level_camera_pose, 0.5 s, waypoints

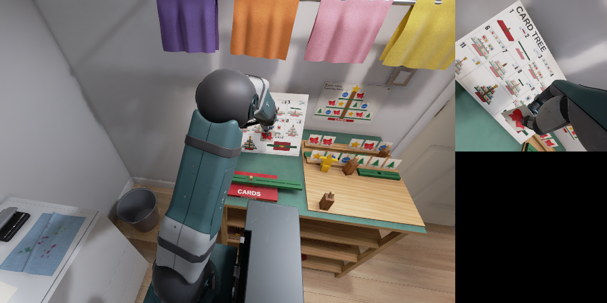R 173 608 679, 25 97 3, 15 -7 99, 0, tips 15 41 123, 20 51 125, 5 52 125. Base. Head -80 47. Camera 1650, 0 73 68, 100 0 0
R543652420525597503515493599000t500500500i500500500m500500500 B500500500 E500500

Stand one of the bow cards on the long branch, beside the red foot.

Rt501514494i500491497m500496498 B532500500
